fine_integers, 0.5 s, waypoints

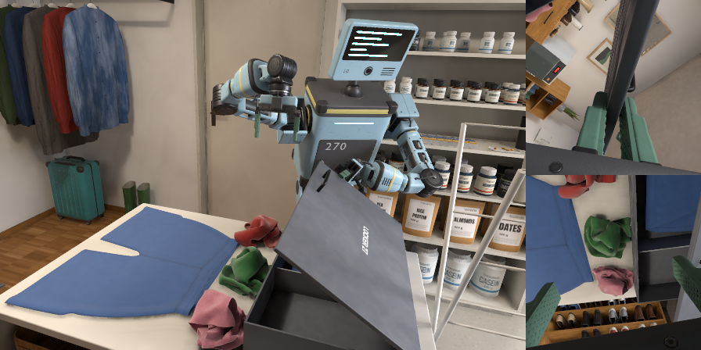R 470 -394 1211, 25 -10 -96, 33 94 -1, 110. L 443 -157 1052, 78 -62 13, 23 48 85, 14. Base. Camera 1503 -597 1467, -93 15 -35, 15 99 4
46982,-39421,121128,4869,28344,-755,10958,44267,-15662,105197,10812,9560,2889,1402,0,0,0

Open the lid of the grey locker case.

46984,-39383,121135,4878,28347,-762,10958,45217,-13744,108164,9965,10109,2053,1356,2,4,4
